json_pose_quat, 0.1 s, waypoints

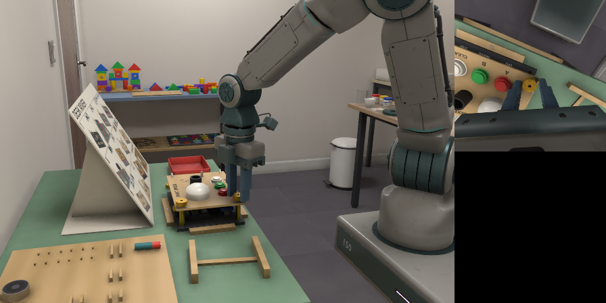R 399 -148 75, 0 0 -100, -44 90 0, 31. Base. Camera 640 666 423, -25 -93 -29, -97 26 0
{"arm": {"position": [0.399, -0.148, 0.075], "rotation": [0.001, -0.228, 0.974, -0.002], "gripper": 0.031}, "base": [0.000, 0.000, 0.000]}

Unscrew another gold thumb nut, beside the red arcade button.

{"arm": {"position": [0.399, -0.149, 0.074], "rotation": [0.000, -0.072, 0.997, -0.002], "gripper": 0.030}}
